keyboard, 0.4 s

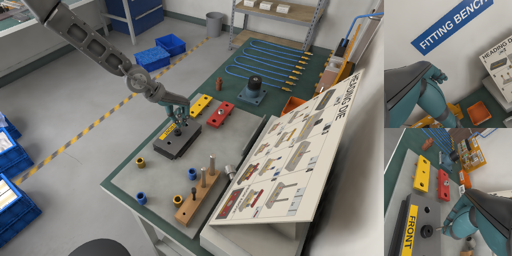R -54 565 538, 14 94 -31, 90 1 43, 0, tips 15 39 124, 16 55 126, 6 45 63, -10 43 55. L 320 161 683, 0 100 0, -83 0 56, 96, tips 15 12 123, 21 -106 124, 4 -106 125, -13 -107 122. Camera 658, -2 74 67, 100 3 0

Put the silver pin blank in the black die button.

R> a15 f1 w5 i2
